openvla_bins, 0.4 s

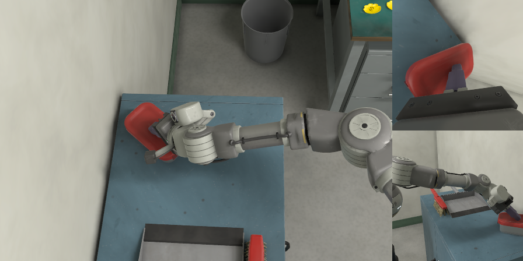R -103 -6 1273, -51 -16 84, -52 -73 -45, 0. Camera 1198, -7 -45 -89

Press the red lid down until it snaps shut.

128 118 105 128 128 128 109
